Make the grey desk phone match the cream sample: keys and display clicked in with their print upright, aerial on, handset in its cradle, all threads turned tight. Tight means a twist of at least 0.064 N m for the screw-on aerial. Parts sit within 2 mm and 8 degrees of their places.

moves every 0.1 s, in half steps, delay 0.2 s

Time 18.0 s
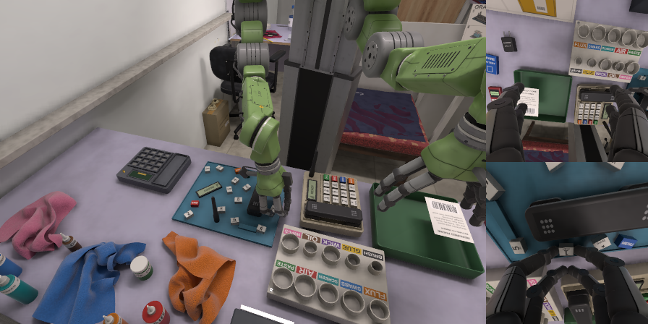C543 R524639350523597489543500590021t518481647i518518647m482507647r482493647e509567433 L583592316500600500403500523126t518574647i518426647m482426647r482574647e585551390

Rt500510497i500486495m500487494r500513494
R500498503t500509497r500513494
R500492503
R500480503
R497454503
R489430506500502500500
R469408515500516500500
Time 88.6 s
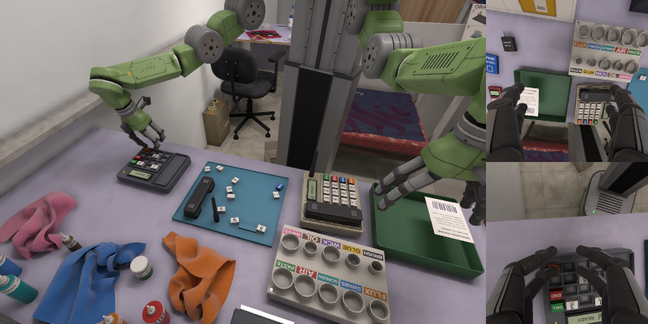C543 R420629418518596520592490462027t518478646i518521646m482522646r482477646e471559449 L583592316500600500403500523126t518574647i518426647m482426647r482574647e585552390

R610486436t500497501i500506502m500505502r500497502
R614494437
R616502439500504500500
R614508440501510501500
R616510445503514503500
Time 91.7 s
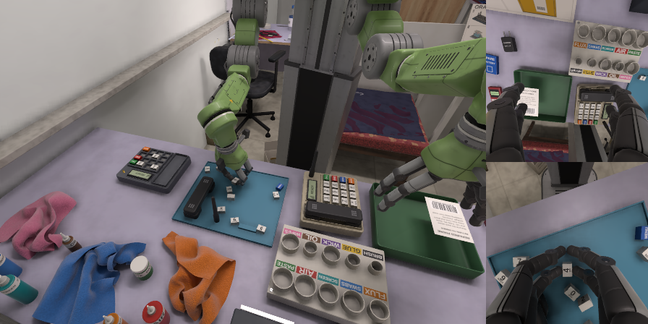C543 R495639383515597520580500440000t518491646i518508647m482516646r482485647e502572446 L583592316500600500403500523126t518574647i518426647m482426647r482574647e585552390

R500498503t500502498i500495497m500495498r500506498
R500492503
R496482504500498500500
R481466515500486500500
R460456525500468500500
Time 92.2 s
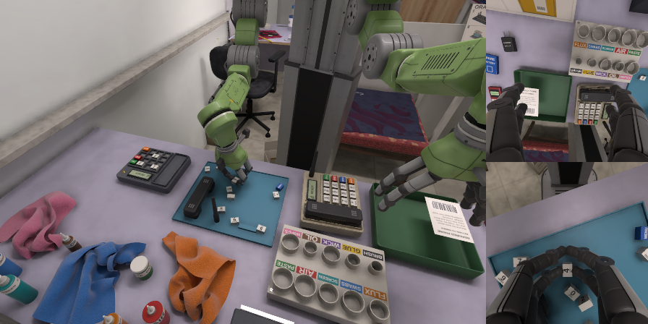C543 R495638383515597520580500440000t518493646i518505646m482515646r482486646e502572446 L583592316500600500403500523126t518574647i518426647m482426647r482574647e585552390

R427460536500442500500
R402472542500420500500
R387482544501410501500
R382488540501406501500
R381492536501406501500
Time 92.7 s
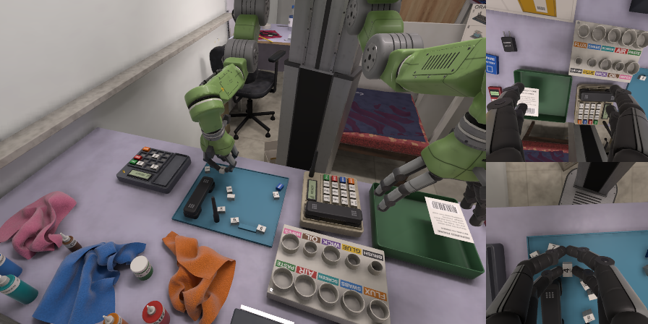C543 R481630390507597524596499473000t518493646i518505646m482515646r482486646e500568448 L583592316500600500403500523126t518574647i518426647m482426647r482574647e585552390

R381492533501406501500
R379492529500406503500
R378494525500406503500
R376496518499406501500
R380500510499410501500
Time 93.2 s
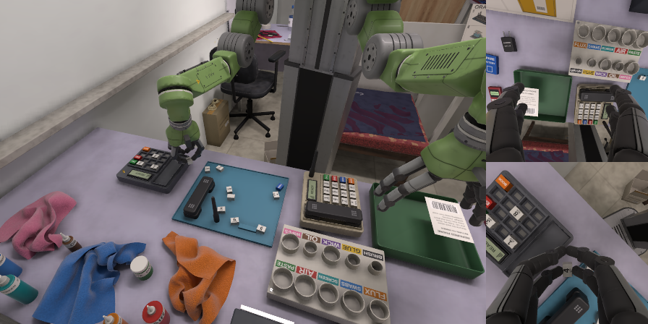C543 R454628397489597523589499545000t518493646i518505646m482515646r482486646e496565452 L583592316500600500403500523126t518574647i518426647m482426647r482574647e585552390

R407512505500432503500
R442522500500456503500
R473518499499478501500
hold
hold
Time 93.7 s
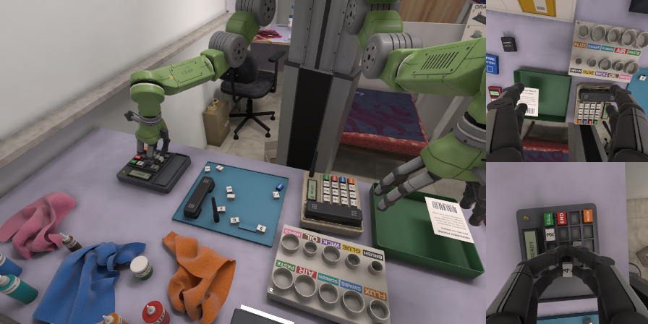C543 R425630400477597510537499593000t518493646i518505646m482515646r482486646e489564452 L583592316500600500403500523126t518574647i518426647m482426647r482574647e585552390

R501498501
hold
hold
hold
R501502501t500502499
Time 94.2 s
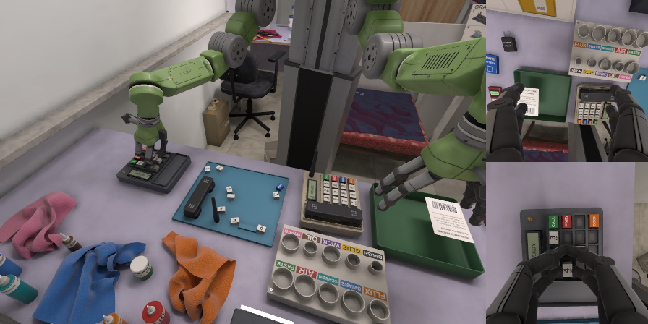C543 R424630399476597509533500594000t518493646i518505646m482515646r482486646e489565452 L583592316500600500403500523126t518574647i518426647m482426647r482574647e585552390

R503504503t500498500i500501499m500499499r500501499
R503502503500502500500t500491500i500510500m500503500r500496500
Rt500487500i500516500m500506500r500492500
R500494503t500489501i500514501m500507501r500492501
R500488503i500509501m500505500r500492501
Rm500502500
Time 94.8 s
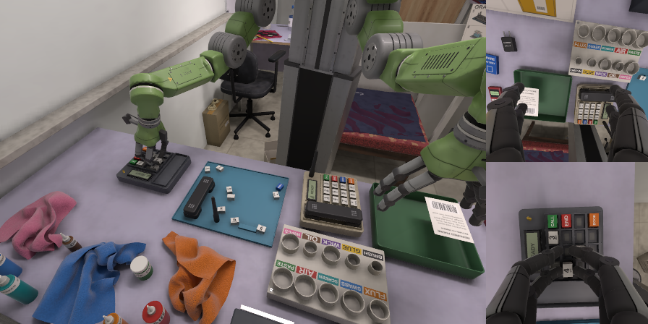C543 R424631399476597509534500594013t518484646i518513646m482518646r482484646e489565452 L583592316500600500403500523126t518574647i518426647m482426647r482574647e585552390

Rt500499500r500499500
R501498501
hold
R500498500499498501500
R494496489490496505500
R488496481480494506500
R493500485483496506500
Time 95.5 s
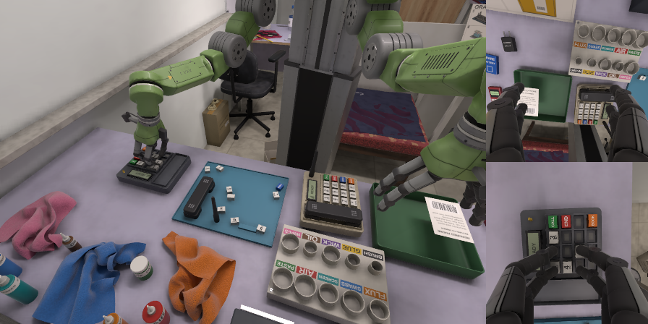C543 R424630399476597509534500594028t518478647i518522647m482522647r482477647e490565452 L583592316500600500403500523126t518574647i518426647m482426647r482574647e585552390

R498508496
R500520500
R499528501
R500530503
Rm500499502
